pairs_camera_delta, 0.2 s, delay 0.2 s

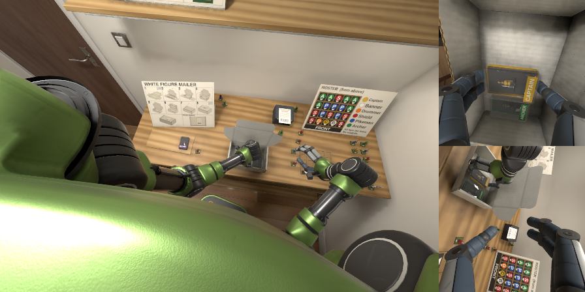R 365 41 747, -42 -44 79, -23 -79 -56, 50, tips 0 -34 146, 12 33 146, -12 33 147. L 169 68 1012, -2 47 88, 18 -87 46, 79, tips 0 47 145, 12 -50 147, -12 -49 146. Base. Head 22 67. Camera 999, 0 -39 -92

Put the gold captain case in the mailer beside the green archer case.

R: position x=+0 y=+0 z=+0 grip=+1 thumb thumb_x=+0 thumb_y=+0 thumb_z=+0 index index_x=+0 index_y=+0 index_z=+0 middle middle_x=+0 middle_y=+0 middle_z=+0 | L: position x=+0 y=+6 z=+14 rotation rx=+0.2 ry=+0.1 rz=-0.1 grip=-13 thumb thumb_x=+0 thumb_y=+1 thumb_z=+0 index index_x=+0 index_y=-1 index_z=+0 middle middle_x=+0 middle_y=-1 middle_z=+0 | base forward=+0 left=+0 turn_left=+0.0
